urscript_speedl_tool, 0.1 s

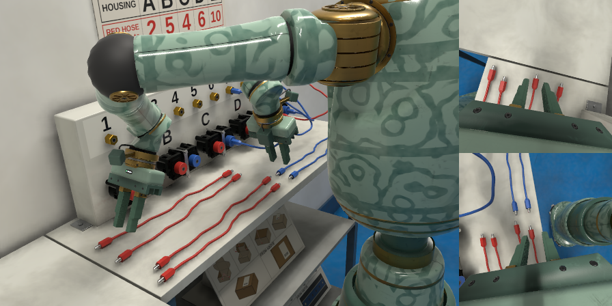R 97 452 1002, 20 94 28, 82 0 -57, 27. L -243 472 761, -29 87 -40, -81 0 58, 27. Base. Camera 554, -3 40 92, 100 6 0

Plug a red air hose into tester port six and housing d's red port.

speedl(in_tool([0.000, 0.000, 0.000, 0.00, 0.00, 0.00]), a=5) # right
rq_move(192) # right
speedl(in_tool([0.000, 0.000, 0.000, 0.00, 0.00, 0.00]), a=5) # left
rq_move(192) # left
set_base([-0.002, 0.012, 0.00])
